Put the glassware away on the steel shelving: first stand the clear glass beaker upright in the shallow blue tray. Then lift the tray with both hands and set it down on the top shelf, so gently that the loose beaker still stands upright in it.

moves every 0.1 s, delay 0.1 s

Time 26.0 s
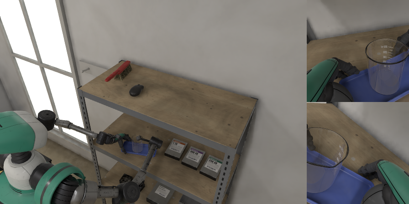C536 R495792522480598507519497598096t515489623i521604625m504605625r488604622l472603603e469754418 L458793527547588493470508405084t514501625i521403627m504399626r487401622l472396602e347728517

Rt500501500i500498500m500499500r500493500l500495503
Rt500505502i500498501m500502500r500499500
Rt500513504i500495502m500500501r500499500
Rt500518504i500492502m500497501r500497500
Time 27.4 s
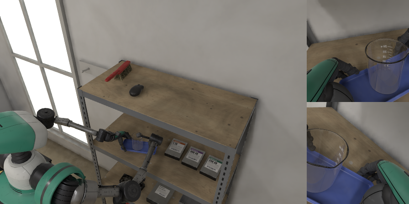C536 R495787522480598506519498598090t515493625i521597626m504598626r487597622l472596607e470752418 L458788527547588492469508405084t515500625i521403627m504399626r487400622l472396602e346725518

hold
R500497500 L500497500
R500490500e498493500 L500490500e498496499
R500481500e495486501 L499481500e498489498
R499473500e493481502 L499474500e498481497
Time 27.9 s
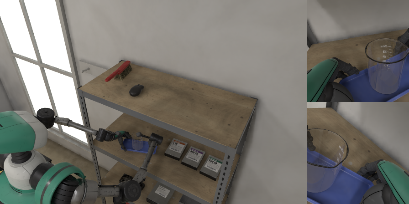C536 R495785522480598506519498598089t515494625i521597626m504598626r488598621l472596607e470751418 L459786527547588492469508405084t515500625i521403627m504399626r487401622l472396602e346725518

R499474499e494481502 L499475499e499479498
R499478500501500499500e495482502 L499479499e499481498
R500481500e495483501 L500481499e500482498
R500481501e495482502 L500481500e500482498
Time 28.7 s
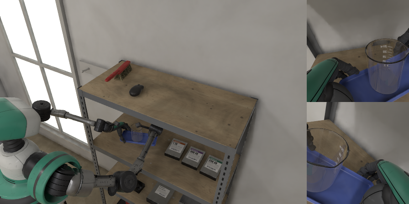C536 R495768522480598506519498598089t515494625i521598626m504598626r488598621l472596607e466736421 L459769527547588492469508405084t515500625i521403627m504399626r487401622l472396602e345710516

hold
hold
hold
R498497493502501500500 L498498494499501501500
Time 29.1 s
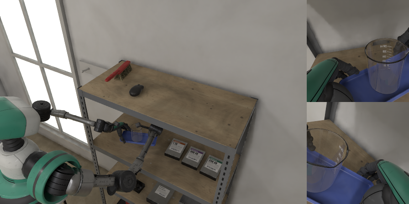C536 R495768522480598506519498598089t515494625i521598626m504598626r488598621l472596607e465736421 L458769527547588492469508405084t516500625i521403627m504399626r487401622l472396602e345710516

R495496485502503500500 L496497487499502501500
R493495476501504500500 L494494480499503500500
R492492469501504500500 L493492474499505500500
R491487462501505500500 L493487468498506501500
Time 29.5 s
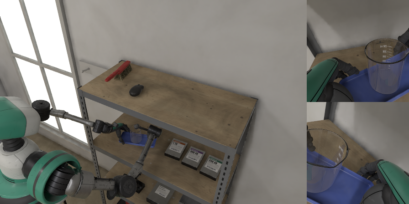C536 R494767517480598508522497597089t515494625i521598626m504598626r488598621l472596607e466739414 L457768523547588491467508406084t515500625i521403627m504399626r487400622l472396602e344710517

R490481457501506500500 L492483464498506501500
R490476455500506500500 L492477462499507501500
R490472455500506500500 L493473463499507501500
R491468457501506501500 L494469464499507501500
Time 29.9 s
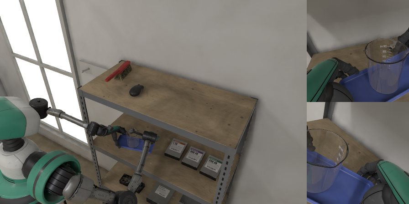C536 R490760500481598509530497595089t515494625i521597626m504598626r488598621l472596607e468742396 L454761508546588487459508409084t515500625i521403627m504398626r487400622l472396602e341707518

R492465459501506501500 L495467466498506501500
R493463461500506500500 L495465467498506501500
R493462463500505500500 L496463468499506501500
R494460464501505500500 L497461469499506501500
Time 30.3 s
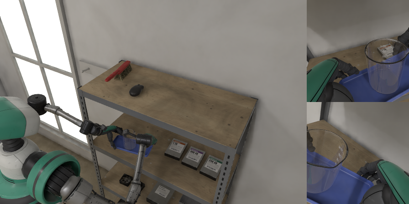C536 R486747482482598511538497592090t514493625i521597626m504598626r488598621l472596607e470738380 L451747494545588483452508413084t515500625i521403627m504398626r487400622l472396602e341700519

R495459465501505500500 L498460470499506501500
R496457467500505500500t501516503r499496501e502492490 L499458472498506501500
R497455469500505501500 L500457473498506501500
R499453472501504500500 L502455476499506501500
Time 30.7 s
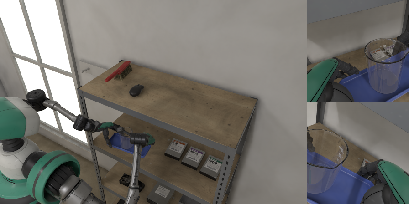C536 R484730467483598512545497589090t514493625i521597626m504598626r487598622l472596607e470734372 L450731482543588480446508416084t515500625i521403627m504398626r487400622l472396602e344692518

R501452474501504500500 L504454478499505501500
R504450478500504500500t503517503r500498500 L506451481499504501500
R507449482500503500500e516457490 L508449483499504501500
R511447487501502500500e515447486 L512448488
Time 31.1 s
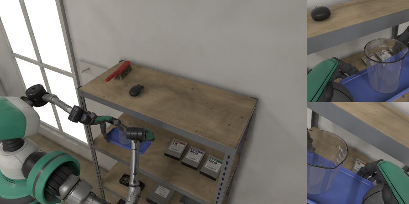C536 R484711456483598513550497587089t513493625i521597626m504598626r487598622l472596607e474727372 L451712473542588478441508420084t516500625i521403627m504398626r487400622l472396602e349683515

R514447492 L515449493
R516454500 L516456499498502500500t498487501m501510501r502503500
R517463504501501500500 L517464504
R519468506e483419469 L518468508
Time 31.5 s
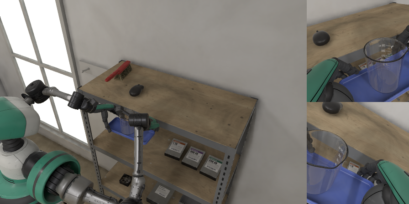C536 R490691453483598512551498586089t513494625i521597626m504598626r487598622l472596607e479703365 L457691469541588477439507421084t516500625i520403627m503398626r487400622l472396602e354673509

R526469513502502500500e476411481 L525469514
R533469522e481421508 L532471521t497488500i500505501m502511500r501504501e515481480
R538476532e491443530 L538479530e513476476
R541485537t504516503r500497500e498461540 L541486536e515478474
